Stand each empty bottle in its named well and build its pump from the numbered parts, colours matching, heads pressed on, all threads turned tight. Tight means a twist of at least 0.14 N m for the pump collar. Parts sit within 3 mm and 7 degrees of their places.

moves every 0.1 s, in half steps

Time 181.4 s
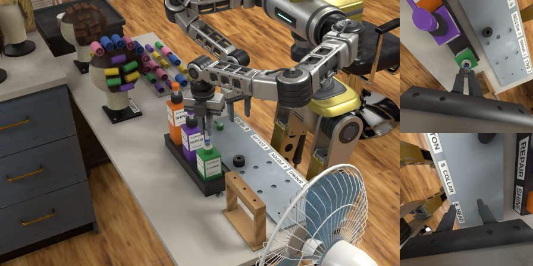C534 R515777675500600500410500456050e468693722 L488749615501600500595499468011e545689572

L500508500
hold
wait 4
L500502502
hold
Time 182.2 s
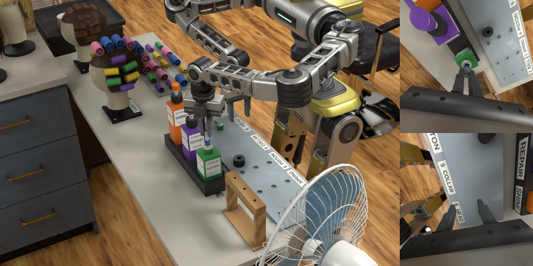C534 R515777675500600500410500457050e468693722 L488750615501600500595500467011e545689572

L502500500
hold
hold
L498506500500500502500
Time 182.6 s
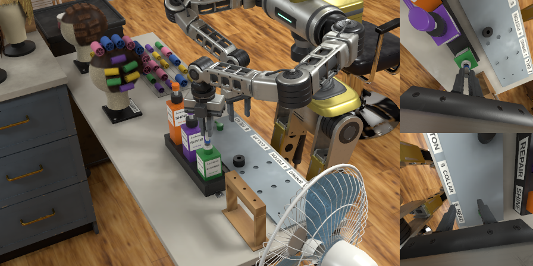C534 R515777675500600500410500457050e468693722 L488750615501600500595500467011e545689572

L498514502
L500518502
L500518500
L500516498
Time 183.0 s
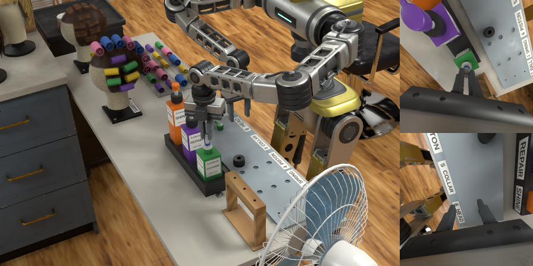C534 R515777675500600500410500457050e468693722 L488754615500600500595500467011e545691572

L500514500
hold
hold
hold
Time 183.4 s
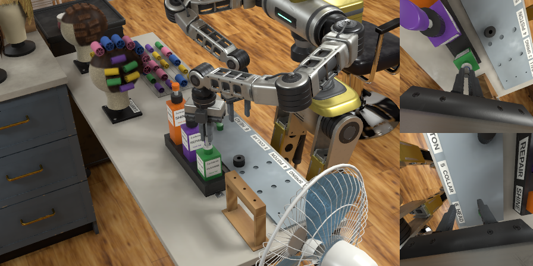C534 R515777675500600500410500457050e468693722 L488755615500600500595500467011e545691572

L500502500500500500514
L500500500
L500498500
R500500498500498500500 L500492500
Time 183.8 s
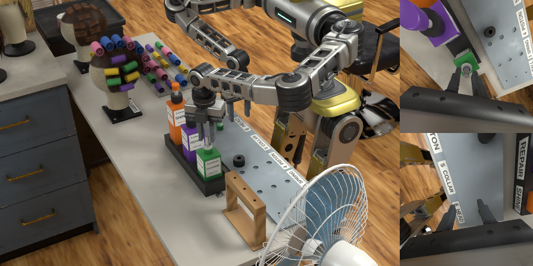C534 R515777675500600500410500456050e468693722 L488755615500600500595500467025e545691572

R500502490500490500500 L500476500
R497502480500478500500 L502462498
R497504462500456500500 L512462494500496500500
R495506444500436500500 L526474485500488500510
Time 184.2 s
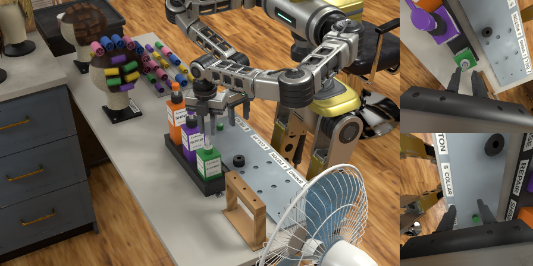C534 R514777669500600500423500436050e468692717 L490748614499600500595501470028e547688571

R494508430500422500500 L555502467500474500500
R494508422500412500500 L585528450500462500500
R496508420500408500500 L604550439500454498500
R494508422500410500500 L610560437500450498500
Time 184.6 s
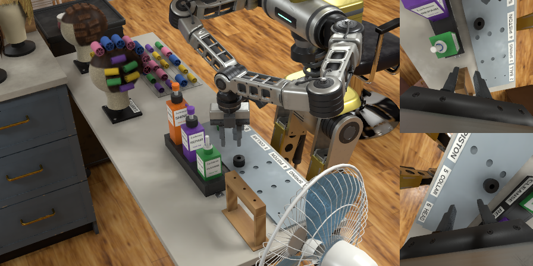C534 R513779652500600500478500402050e472691703 L509755603500600500600500499035e563690562

R494510424500412500500 L610564437500450500500
R494514428500414500500 L608566439500450500500
R496516440500430500500 L602568441500454500500
R497520456500448500500 L591566448500460498500
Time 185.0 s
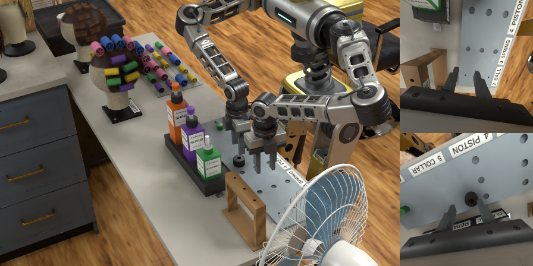C534 R512782638500600500534500406050e478693692 L531770590499600500594501534035e590694557

R497520476500470500500 L563554464500472498500
R498518490500486500500 L532538481500486500500
R498514498 L512520494
R500508500
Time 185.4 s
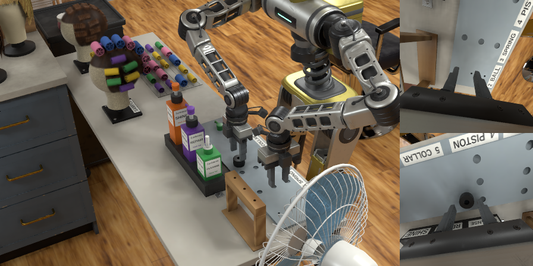C534 R511786635500600501544501410050e480696690 L538777586500600500590500544035e599695558

L500500500
hold
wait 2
L498500500500498500500
hold
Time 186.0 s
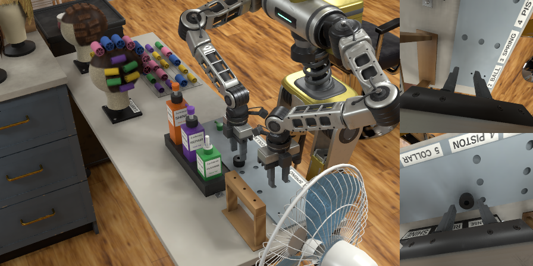C534 R512786635500600500544500410050e480696690 L538777586500600500590500544035e599695558

hold
hold
R500514500498500500500
R500528500
R502532500
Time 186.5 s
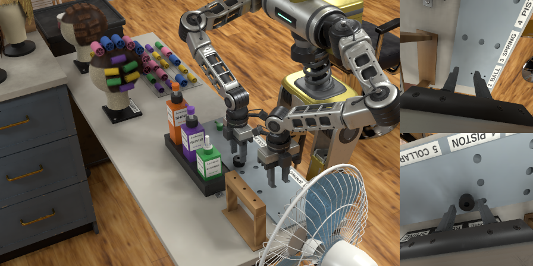C534 R512789635500600500543500410050e480698690 L538777586500600500590500544035e599695558

R502526498
R500518500
R500510500500500500482
hold
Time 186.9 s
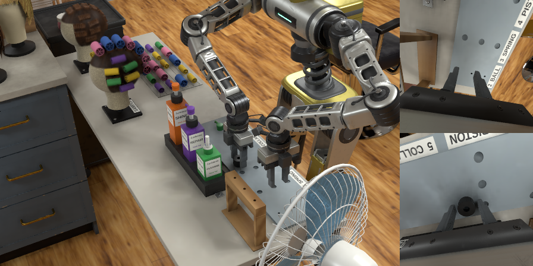C534 R512793635500600500544500410050e481701689 L538777586500600500590500544035e599695558

hold
hold
hold
hold
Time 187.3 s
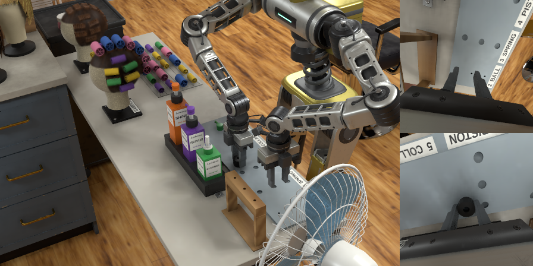C534 R512793635500600500544500410036e481701689 L538777586500600500590500544035e599695558

hold
hold
R500496500500500500493
R500480500500500500504
R498456498500498500500e492466502
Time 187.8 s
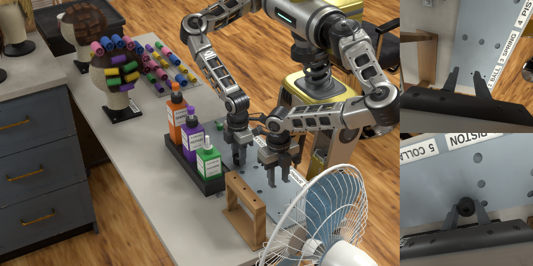C534 R512790635500600500544500410036e481700689 L538777586500600500590500544035e599695558

R488422490500488500500e488442504
R478392483500478500500 Le498492498
R465378471502464500500
R455378461502452500500
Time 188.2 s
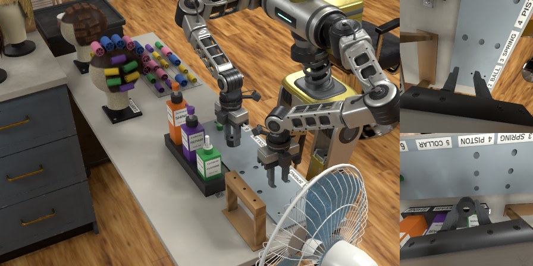C534 R506767630500600500562500421036e479686691 L538776586500600500590500544035e599694558

R447382453500444498500
R443386452500440500500
R445390451500440500500
R449398453500444500500
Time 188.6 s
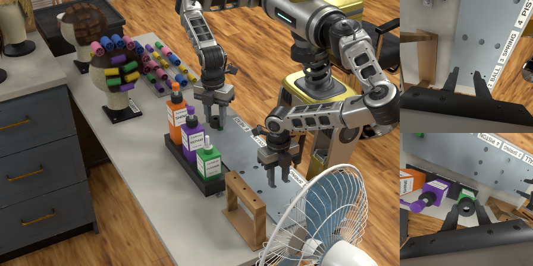C534 R494742620501600500589499455036e480676690 L538777586500600500590500544035e599695558

R457424463500454500500
R469452473500466502500
R482482484500478502500
R490504492500490500500
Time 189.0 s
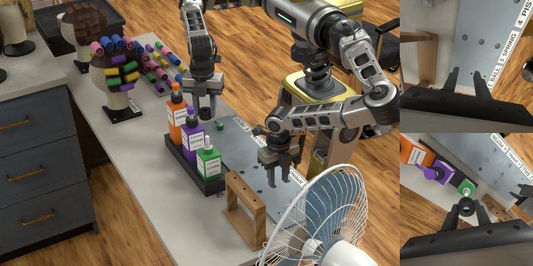C534 R488733615500600500597500476036e483673687 L538777586500600500590500544035e599695558

R496512496500496500500
R500508498
R502504500
hold
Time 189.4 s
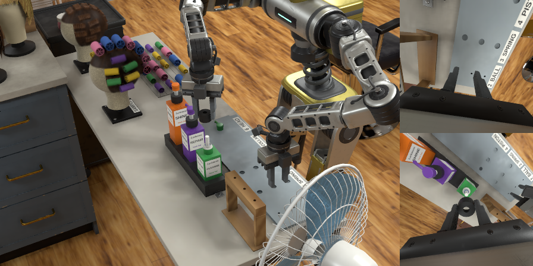C534 R488735614500600500597500477036e483674686 L538777586500600500590500544035e599695558

hold
hold
R500508502500490500500
R500520502500480500500
R500542502500482500500
